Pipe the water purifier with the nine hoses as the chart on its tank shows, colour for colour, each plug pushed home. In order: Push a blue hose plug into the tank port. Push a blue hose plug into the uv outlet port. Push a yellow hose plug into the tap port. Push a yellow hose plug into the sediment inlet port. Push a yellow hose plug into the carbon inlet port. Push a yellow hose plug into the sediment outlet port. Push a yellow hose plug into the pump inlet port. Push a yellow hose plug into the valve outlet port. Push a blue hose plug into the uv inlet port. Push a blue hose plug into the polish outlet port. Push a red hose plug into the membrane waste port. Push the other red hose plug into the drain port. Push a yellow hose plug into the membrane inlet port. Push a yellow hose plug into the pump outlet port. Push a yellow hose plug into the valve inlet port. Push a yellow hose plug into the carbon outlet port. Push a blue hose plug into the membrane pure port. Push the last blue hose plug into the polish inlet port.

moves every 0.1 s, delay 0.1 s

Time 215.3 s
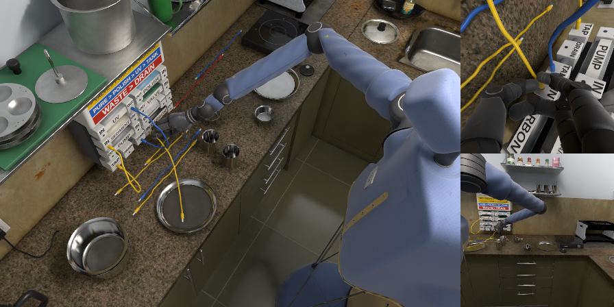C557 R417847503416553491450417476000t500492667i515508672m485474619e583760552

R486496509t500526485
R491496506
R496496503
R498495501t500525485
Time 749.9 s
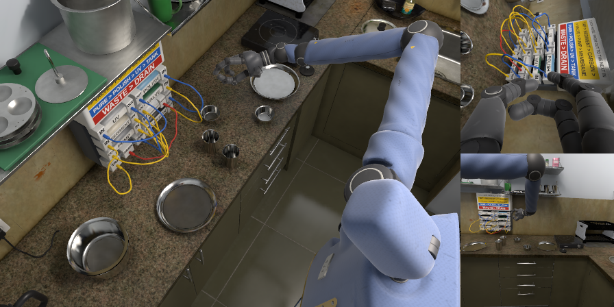C557 R489790532406526479472405510000t500490669i515528678m485475619e647706487

R509498493
R505498496
hold
R500498498
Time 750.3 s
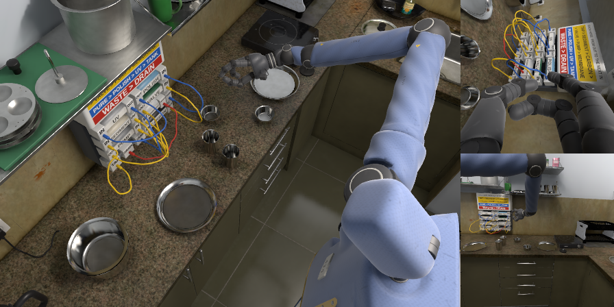C557 R493790530406525478472405510000t500490669i515528678m485475619e649705486

hold
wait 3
R500498499
hold
hold
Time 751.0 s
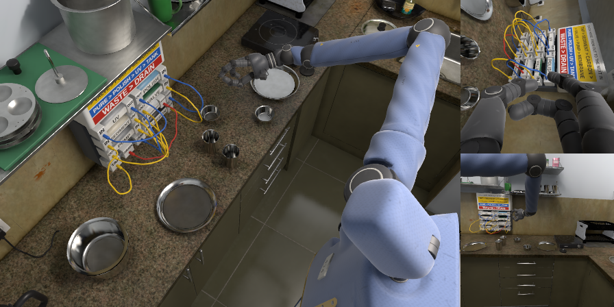C557 R492790531406525478472405510000t500490669i515528678m485475619e648705486

hold
R501498498t500484501i500519501m500504512
Rt500475507i500524503m500509516
Rt500462510i500525502m500510516
Rt500461506i500525499m500512515
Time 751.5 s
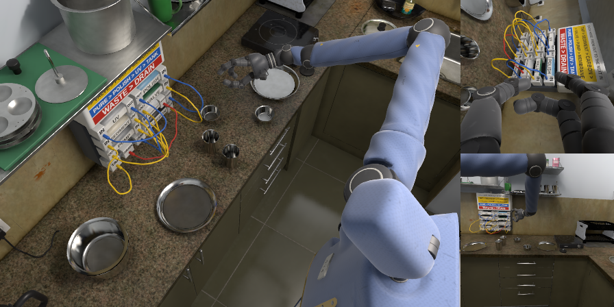C557 R492790530406525478472405510028t500465676i515550680m485482634e648705486

Rt500460501i500525497m500513514
Rt500468498i500520498m500514514
Ri500513499m500515513
Ri500508500m500516512
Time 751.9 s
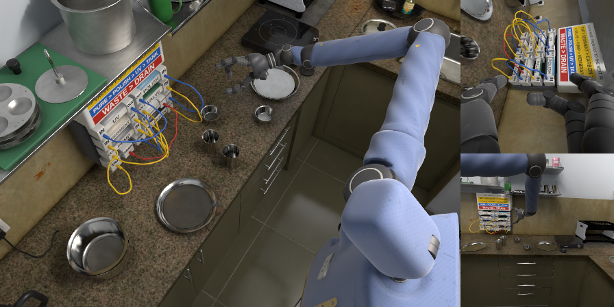C557 R492790530406525478472405510092t500422677i515576678m485498651e648705486

Rt500496499m500518511
Rm500519510
Rm500520509
Rm500521507
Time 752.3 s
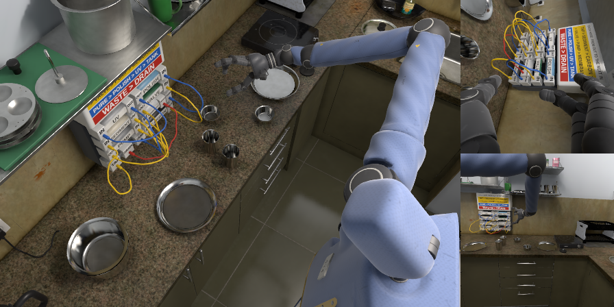C557 R492790530406525478472405510110t500418676i515580678m485521665e648705486

Rt500497500m500521506
Rm500522504
Rt500497500m500517504
Rm500513503
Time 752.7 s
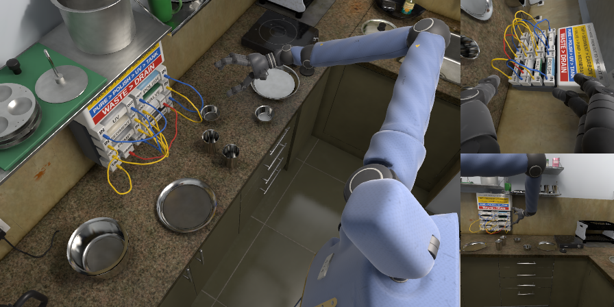C557 R492790530406525478472405510126t500415676i515580678m485546672e648705486

Rt500501500m500510503
Rm500509503
Rt500502500m500508502
Rt500502500m500508502
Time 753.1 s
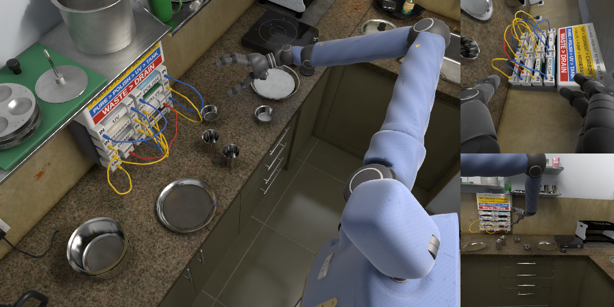C557 R492790530406525478472405510131t500416676i515580678m485558676e648705486

Rm500508502
Rm500508502
Rm500508501
Rm500508501
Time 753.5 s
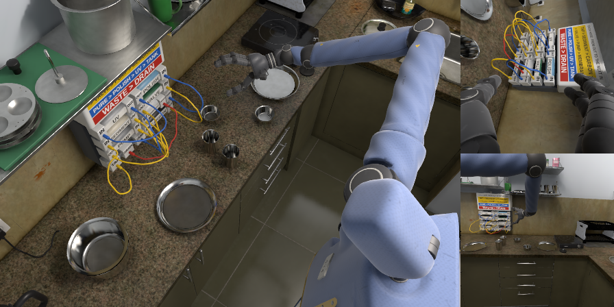C557 R492790530406525478472405510134t500418677i515580678m485569678e648705486

Rm500508500
Rm500508500
Rm500506500
Rm500504500
done
